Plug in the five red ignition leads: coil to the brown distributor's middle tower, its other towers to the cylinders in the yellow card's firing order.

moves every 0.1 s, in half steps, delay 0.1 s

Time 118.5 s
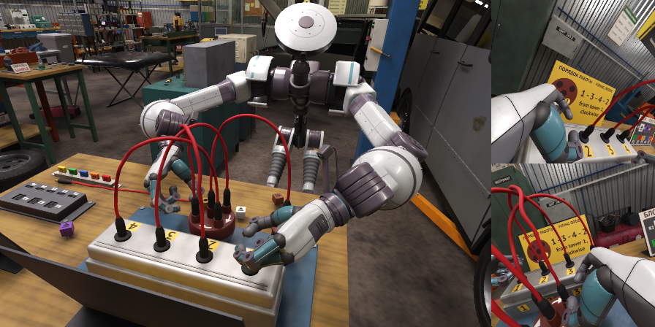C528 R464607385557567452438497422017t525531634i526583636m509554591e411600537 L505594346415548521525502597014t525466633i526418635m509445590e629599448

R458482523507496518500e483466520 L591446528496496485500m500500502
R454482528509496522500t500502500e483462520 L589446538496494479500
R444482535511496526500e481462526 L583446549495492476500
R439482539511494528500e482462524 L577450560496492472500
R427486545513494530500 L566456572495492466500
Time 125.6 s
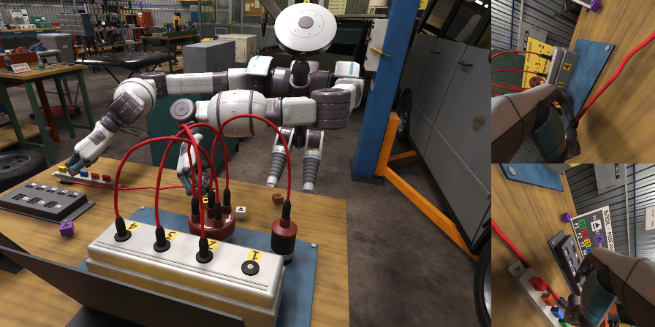C528 R366621451438577516475500403014t524534633i526583636m509555592e394582581 L475620426557580482527502596004t523461633i529429636m509444578e565567456

R559468481e502502484 L544402485508498533500m500500501e593404482
R566476482500498500500e504494471 L559414481511498536500t503489496i502510494e616442474
R569488481e504492471 L575428473511500536500t502487495i502512493e634478467
R573504482e505500466 L589452467512500534500t503485494i503513492e647506467
R573514482e506506465 L597470463513502532500t503483493i503515491e655520473
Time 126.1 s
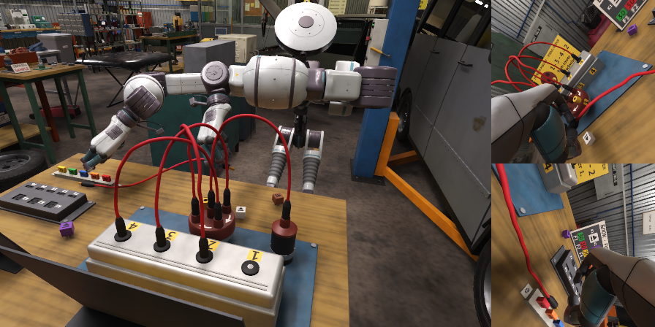C528 R383616447438577515476499403014t524534633i526583636m509555592e395580575 L489598422531594488526504596004t524462633i527429635m509444578e590550451

R572522484e507508468 L603488462513502530500t503482492i503517490e653530482
R569528484e509508462 L605500463510502523500i501517489e642534493
R564530485 L602510464509502514500e626530501
R559530481 L596520464505502506500t503484492i502515490e602544504
R550530483501502498500 L585526466t504483492i502517489
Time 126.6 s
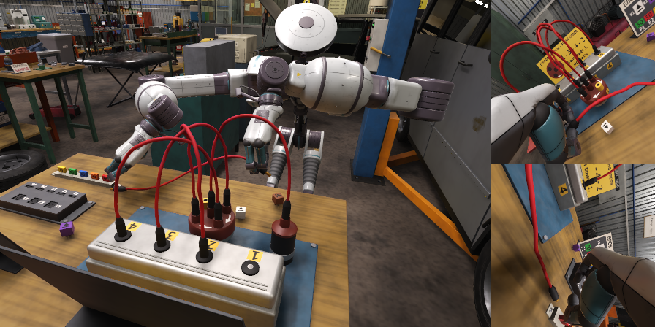C528 R401622443437576515475500403014t524534633i526583636m509555592e397582566 L514597412511599496528501596004t524461633i529429636m509444578e628556448

R542530484 L573530472t503484493i501515490
R528528489 L554528481t503488495i501512493m500500499
R516526495 L536524489t503492497i501508495
R506520499 L519516494t503493497
L508508496
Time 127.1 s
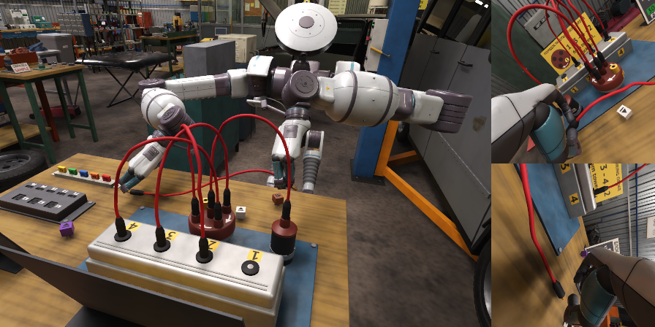C528 R409629440438577517475500403014t524534633i526583636m509555592e399585559 L530604407511599496528501596004t524461633i528429635m509444578e644565449

Lm500500501
L500500500
hold
hold
R500508500500502497500
